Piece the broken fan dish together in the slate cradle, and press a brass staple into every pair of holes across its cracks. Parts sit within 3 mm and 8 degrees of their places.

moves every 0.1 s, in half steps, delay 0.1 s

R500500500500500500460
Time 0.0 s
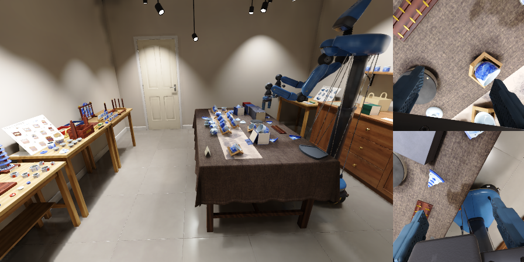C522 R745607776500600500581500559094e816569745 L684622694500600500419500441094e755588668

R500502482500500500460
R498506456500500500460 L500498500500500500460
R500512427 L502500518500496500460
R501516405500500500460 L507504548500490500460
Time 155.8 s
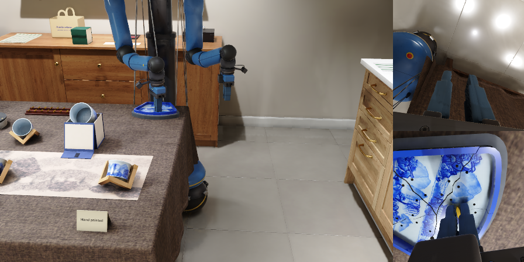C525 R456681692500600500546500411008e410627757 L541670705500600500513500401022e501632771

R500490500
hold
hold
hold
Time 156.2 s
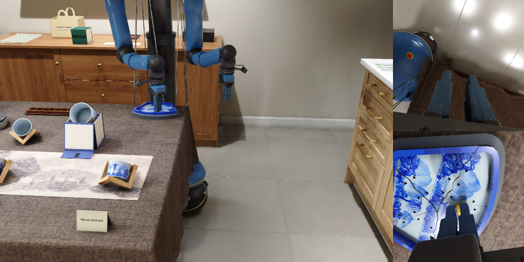C525 R456679692500600500546500411008e410627757 L541670705500600500513500401022e501632771

hold
hold
R500504502
R500508502
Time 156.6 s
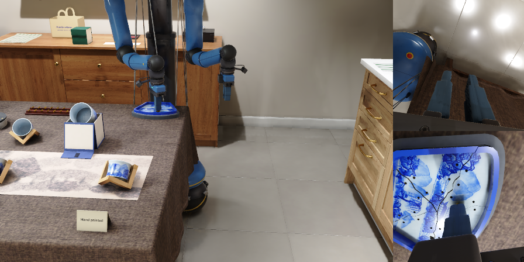C525 R456679692500600500546500411000e410627757 L541670705500600500513500401022e501632771

R500516500
R500520500
R498524500
R498532500
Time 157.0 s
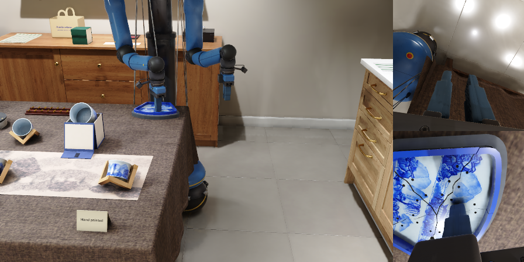C525 R456681692500600499546499411000e410626757 L541670706500600500513500401022e501631772

hold
R498532500
hold
hold
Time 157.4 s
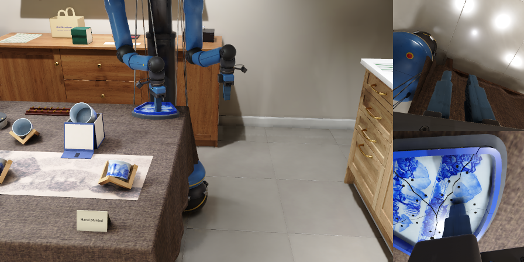C525 R456681692500600499546499411000e410626757 L541670706500600500513500401022e501631772

R498522500
R498512500
R498498500
R498482502
R500462502
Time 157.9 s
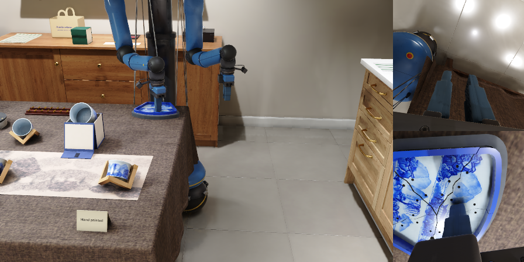C525 R456680692500600500546501411000e410627757 L541670705500600500513500401022e501632771

R501454504
R498466502
R494480501500502500515
R473492498500516500500
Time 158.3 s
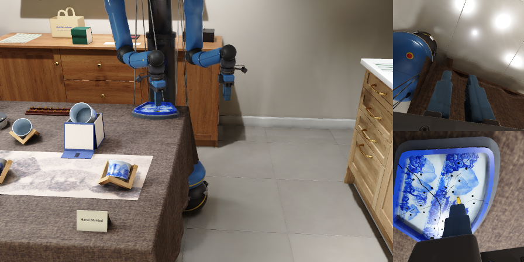C525 R456673692500600500546500411000e410627756 L541670706500600500513500401022e501632771

R444500496500530500500
R416504498500544500500
R397506498500556500500
R389504498500560500500
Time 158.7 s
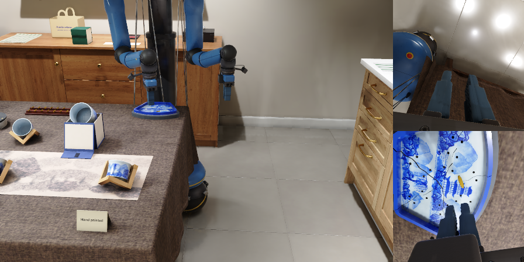C525 R442672692500600500521500402015e403629762 L541670705500600500513500401022e501632771

R388502496500560502500
R390502496500560502500
R390502496500560502500
R388500496500560502500
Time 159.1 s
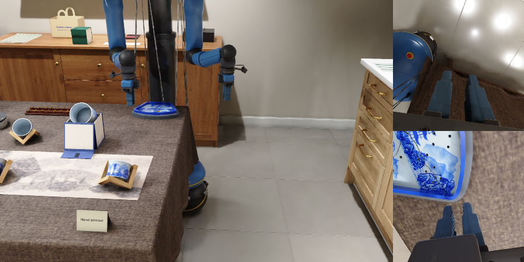C525 R417673691500600500475500403015e396630767 L541670705500600500513500401022e501632771

R388500496500560500500
R390500496500558500500
R388500496500558502500
R388500496500560502500
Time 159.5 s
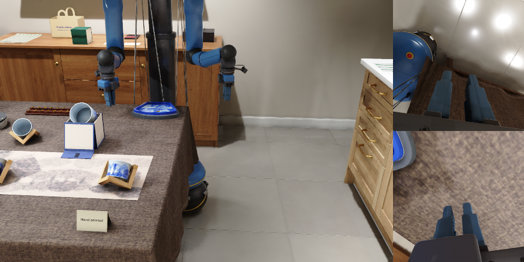C525 R393673691501600500435501424015e392631768 L541670706500600500513500401022e501632771

R390500496500560502500
R390500494500560502500
R388500494500560502500
R388506496500560502500
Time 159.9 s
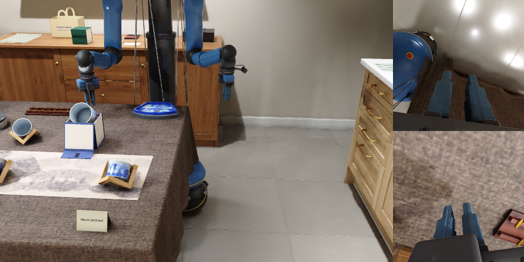C525 R368673690501600500408501461015e388630765 L541670705500600500513500401022e501632771

R390512496500558502500
R407516494500548502500
R429518495500538502500
R462512496498522502500
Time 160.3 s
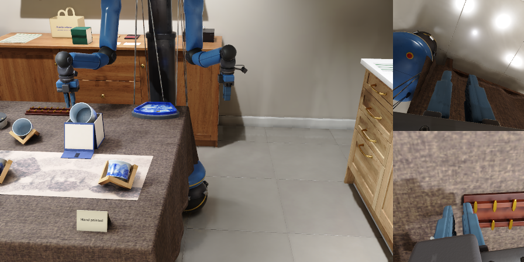C525 R347676689501600500400501501015e382628759 L541670705500600500513500401022e501632771

R487504499
R500498500500500502500
hold
hold
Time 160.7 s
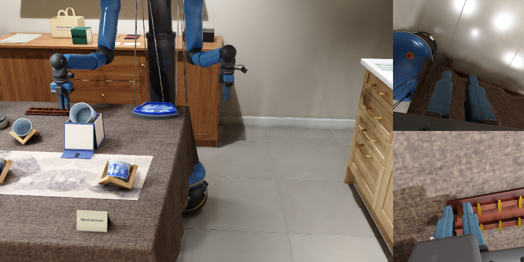C525 R344677689500600500400500507015e381628759 L541670705500600500513500401022e501632771

hold
R500512500500498500500
R500522500500496500500
R500522500
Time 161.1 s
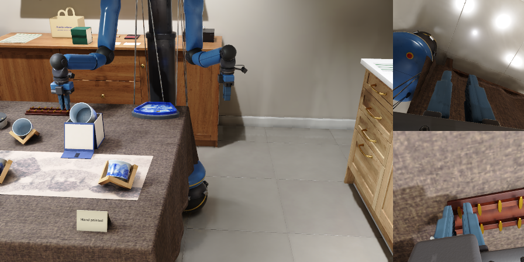C525 R344679689500600500400500506015e381628759 L541670705500600500513500401022e501632771

R500516500
hold
R500502500
R500500500500500500485
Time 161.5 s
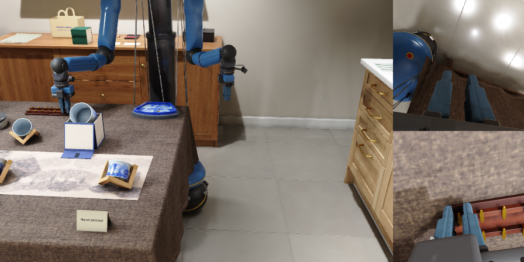C525 R344681689500600500400500505015e381628759 L541670705500600500513500401022e501632771

hold
hold
hold
hold
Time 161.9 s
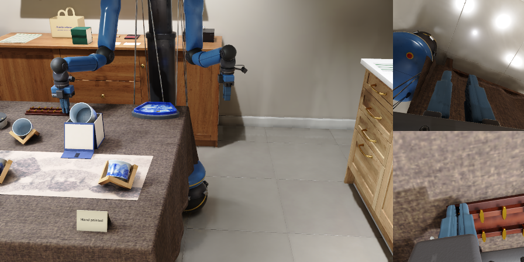C525 R344682689500600500400500505005e381628759 L541670705500600500513500401022e501632771

hold
R500484500
R506468501500498500500
R531462499500484500500
R560466501500468500500
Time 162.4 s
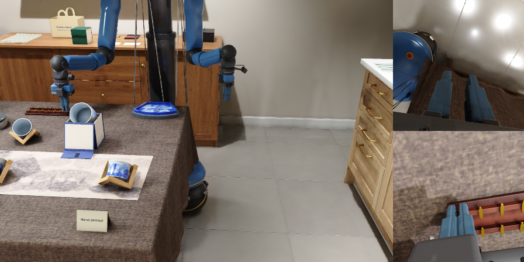C525 R344678689500600500400500505005e381628759 L541670705500600500513500401022e501632771

R588478501500456500500
R607492501500446500500
R615500501500440498500
R616500499500440498500
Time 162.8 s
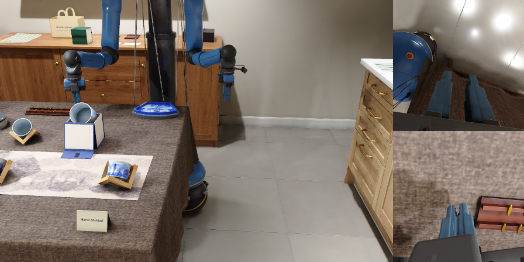C525 R365673689499600500406499467005e389630765 L541670705500600500513500401022e501632771

R616500499502442498500
R615500499502442498500
R615502501500440498500
R617502501500440498500
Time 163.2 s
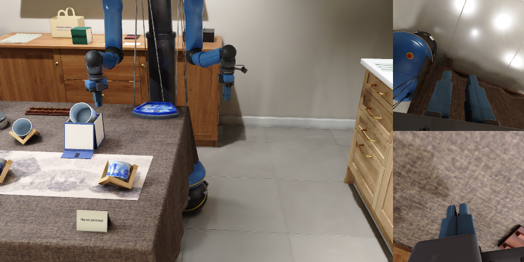C525 R391673689500600500429500429005e393631767 L541670705500600500513500401022e501632771

R616500499500440498500
R616498497500440498500
R616500499500440500500
R616500499500440500500
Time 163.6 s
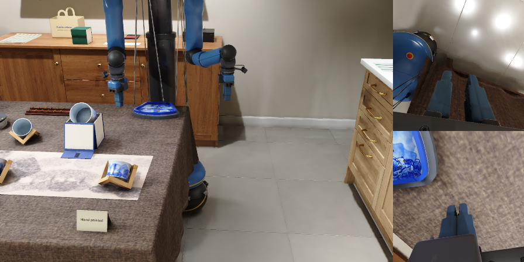C525 R413673689500600500463500407005e396630765 L541670706500600500513500401022e501632771

R616500499500442498500
R616500499502442498500
R616504499502440498500
R614506497500442498500
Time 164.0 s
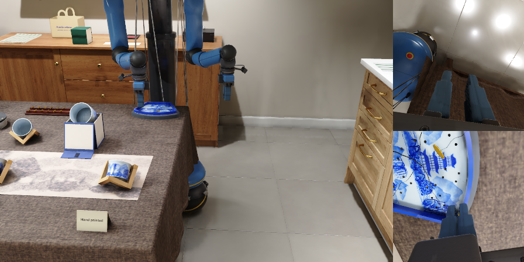C525 R442673688499600500513501401005e407627757 L541670705500600500513500401022e501632771

R598510499500450498500
R573512498500462498500
R539508500500480498500
R512502499
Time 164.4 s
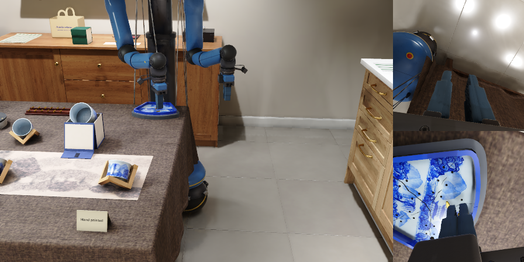C525 R461676688500600500546500411005e414624752 L541670705500600500513500401022e501632771

hold
R498500500500500500500
hold
hold
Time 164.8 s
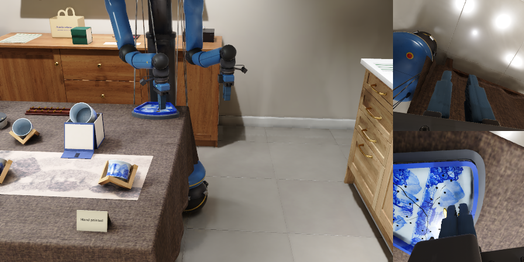C525 R461676688500600500546500411005e414624752 L541670705500600500513500401022e501632771

hold
R500506498
R500514498500498500500
R500516500
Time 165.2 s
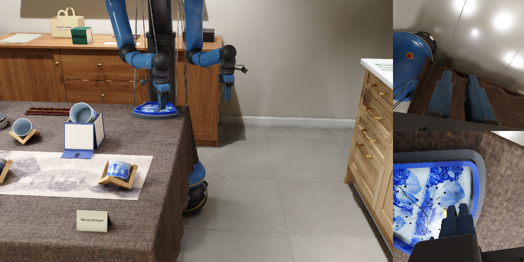C525 R461677688500600500546500411005e414624752 L541670705500600500513500401022e501632771

R500516500
R500514500
R500510500
hold
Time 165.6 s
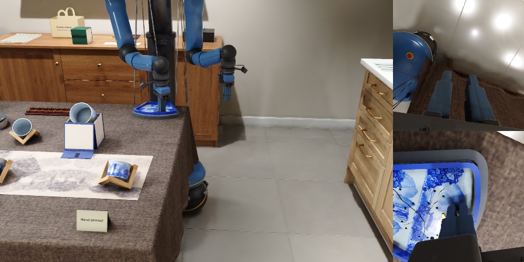C525 R461680688500600500547500412005e414624752 L541670705500600500513500401022e501632771

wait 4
R500500500500500500510
R500500500500500500504
hold
hold
hold
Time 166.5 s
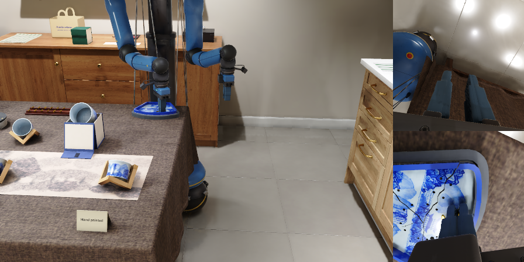C525 R461681688500600500547500412014e414624752 L541670705500600500513500401022e501632771

hold
hold
hold
R498492502
R498486502500500500492
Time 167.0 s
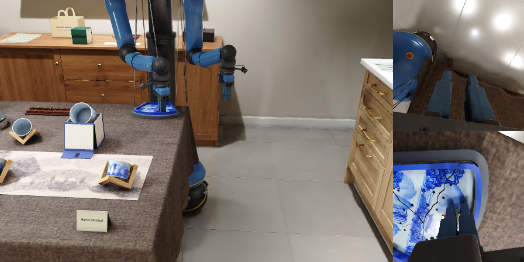C525 R461681688500600500547500412008e414624752 L541670705500600500513500401022e501632771

hold
hold
R496502501
R492508502
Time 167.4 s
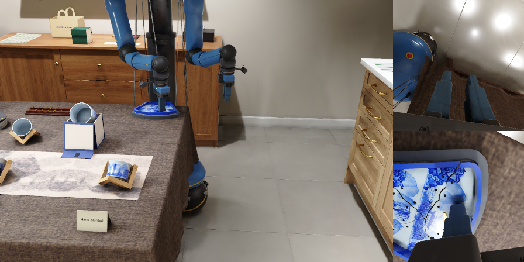C525 R461679688500600500547500412000e414624752 L541670705500600500513500401022e501632771

R495516503
R498522502
R500524500
R500530500
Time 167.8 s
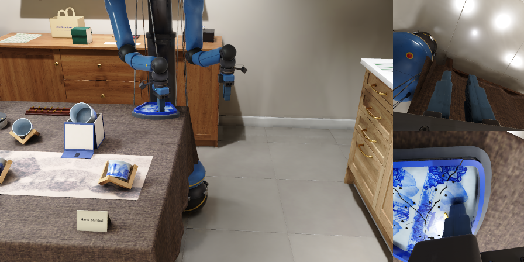C525 R460681688500600499547499412000e413625753 L541670706500600500513500401022e501631771

R498532500
hold
hold
hold
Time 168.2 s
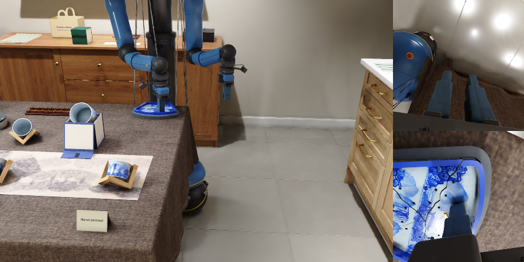C525 R460681688500600499547499412000e413625753 L541670706500600500513500401022e501631772

R498522500
R498512502
R499496506
R499480513
R498464517
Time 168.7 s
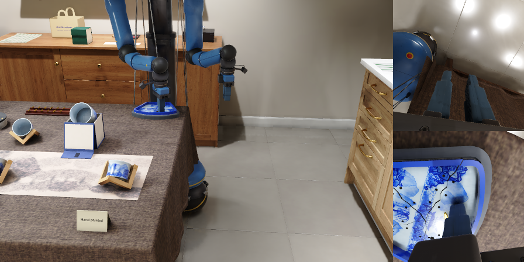C525 R460680689500600500547500412000e413625753 L541670705500600500513500401022e501632771

R496458519
R499466513
R495478505500502500515
R469492501500516500500
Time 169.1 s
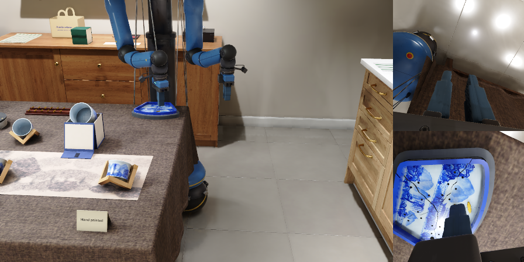C525 R460672692500600500547500412000e412626755 L541670706500600500513500401022e501632771

R437502502500530500500
R407504506500544500500
R388504511500556500500
R378504513500560500500
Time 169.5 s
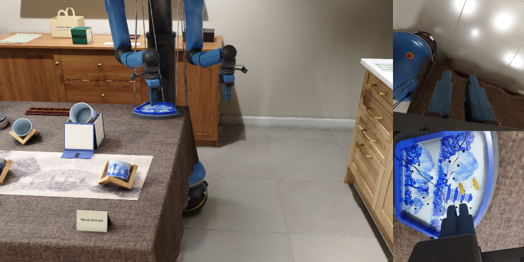C525 R444672693500600500522500402015e403629762 L541670705500600500513500401022e501632771

R379504510500560502500
R379502508500560502500
R379500508500560502500
R379500508500560500500
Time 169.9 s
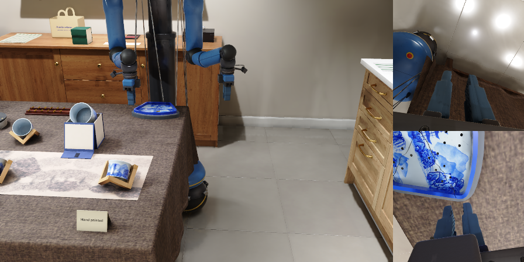C525 R417673696500600500476500403015e395631772 L541670705500600500513500401022e501632771

R379500508500560500500
R377500509500560502500
R377502509500560502500
R379500508500560502500
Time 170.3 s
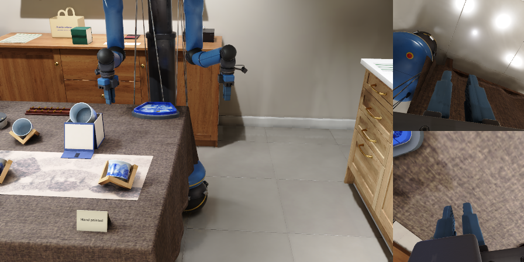C525 R390673698501600500435500424015e393631776 L541670706500600500513500401022e501632771

R377500509500562502500
R377500507500562502500
R377500507500560502500
R377506509502560502500
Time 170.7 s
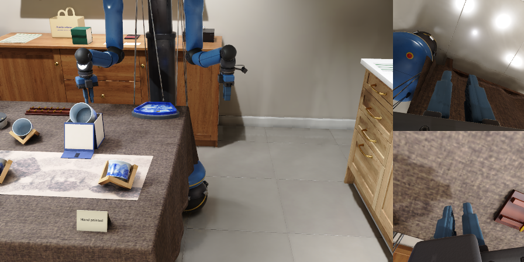C525 R367673700501600499410501456015e391631774 L541670705500600500513500401022e501632771

R379512508500558502500
R397518507500550502500
R421520505500538502500
R455512502500522502500
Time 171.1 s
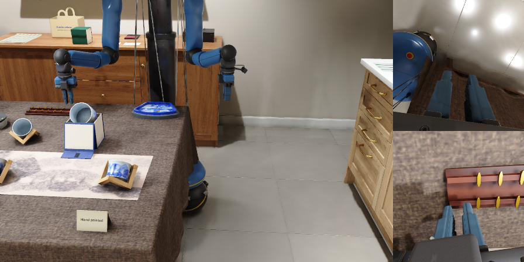C525 R340676702501600500400501501015e383630767 L541670705500600500513500401022e501632771

hold
R500500500500500502500
R500498500
hold
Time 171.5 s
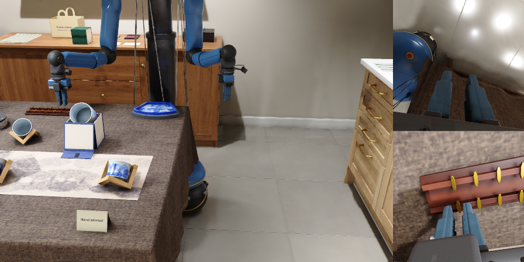C525 R337677702500600500400500507015e383630767 L541670705500600500513500401022e501632771

hold
hold
R500512502500502500500
R501522504500504500500
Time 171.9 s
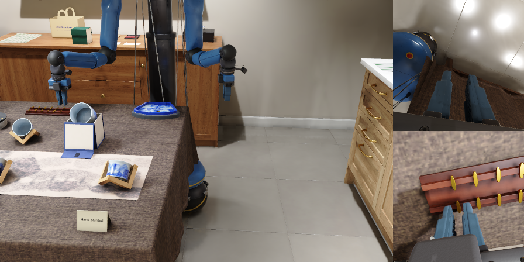C525 R336677702500600500400500507015e383630767 L541670705500600500513500401022e501632771

R500522502
R500516500
R500510500
hold
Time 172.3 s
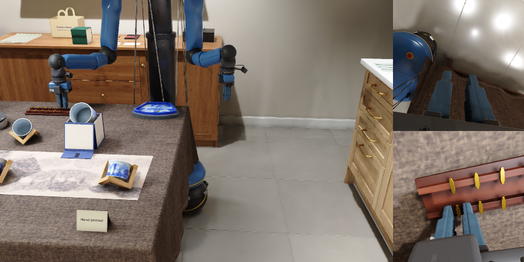C525 R336681703500600500400500509015e383630767 L541670705500600500513500401022e501632771

hold
R500498500500500500485
hold
hold
hold
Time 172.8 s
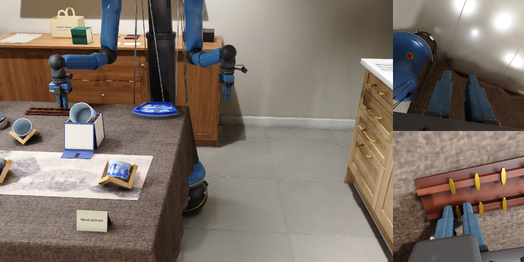C525 R336682703500600500400500509006e383630767 L541670705500600500513500401022e501632771

hold
hold
hold
hold
R500484500
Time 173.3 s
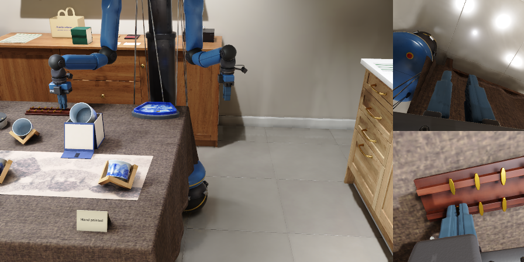C525 R336681703500600500400500509005e383630767 L541670705500600500513500401022e501632771

R506468501
R531462501500494500500
R562466503500486500500
R591478502500478500500
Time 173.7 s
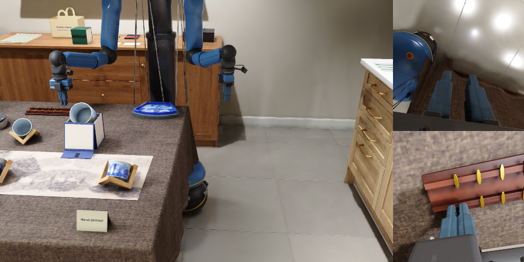C525 R341675703500600500400500505005e386631769 L541670705500600500513500401022e501632771

R612492504500474500500
R618500505500474500500
R618500505502474498500
R620500504502474498500
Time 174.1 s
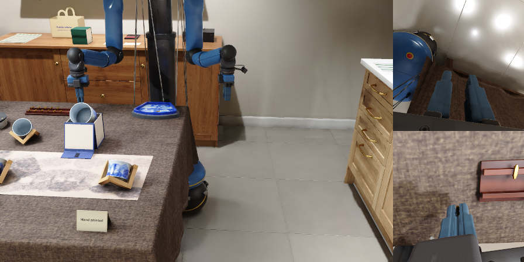C525 R362673703499600500401499489005e391631776 L541670705500600500513500401022e501632771

R620502504500474498500
R619502502500474498500
R619500502500474498500
R619500502500474498500
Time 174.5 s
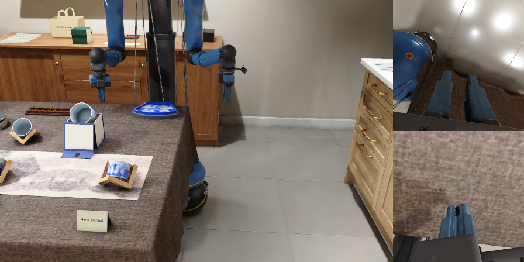C525 R388673704499600500405499469005e393632782 L541670705500600500513500401022e501632771

R620500504500474498500
R619500502502472498500
R621500502502472498500
R621500502500474498500
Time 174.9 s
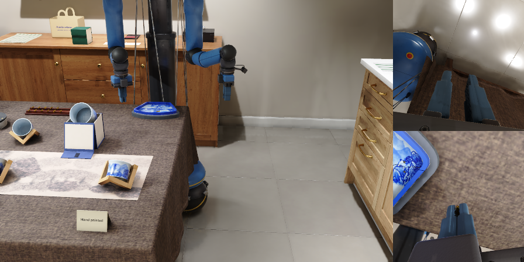C525 R415673704499600500413499450005e393632779 L541670706500600500513500401022e501632771

R621502502500474498500
R619504502502474498500
R617506503502474498500
R601510502500478498500
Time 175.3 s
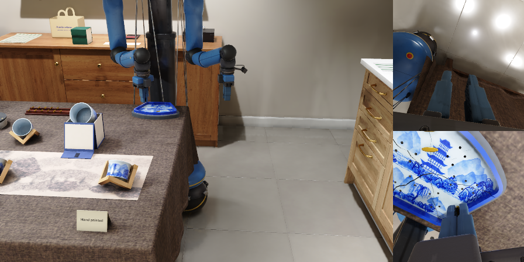C525 R444674705499600500427500432005e402630769 L541670705500600500513500401022e501632771

R578512501500484498500
R543510501500490498500
R514504499
hold
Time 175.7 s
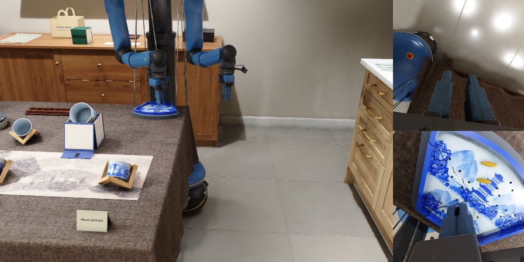C525 R458676706500600500434500425005e406629765 L541670705500600500513500401022e501632771

hold
hold
hold
R500506500
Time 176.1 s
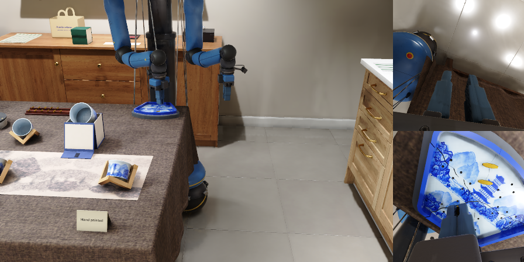C525 R458676705500600500434500425005e406629765 L541670705500600500513500401022e501632771

R500514500
R500516500
R500516500
R500514502
